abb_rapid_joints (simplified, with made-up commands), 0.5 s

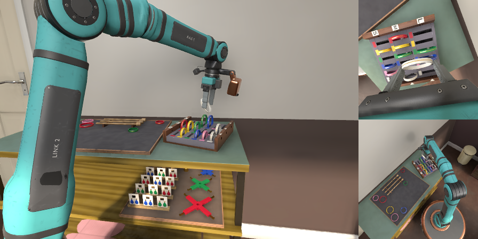R joints 53 11 90 7 81 72, 508 -539 142, 7 11 -99, 81 -59 -1, 73. Camera -341 -292 314, 95 -13 -27, -14 -99 -3
MoveAbsJ [52.7,11.3,90.5,7.5,80.7,71.8], v10, fine, tool0;
g_MoveTo 73.4;

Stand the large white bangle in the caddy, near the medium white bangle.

MoveAbsJ [59.9,19.1,86.8,16.7,81.9,62.3], v200, fine, tool0;
g_MoveTo 71.2;
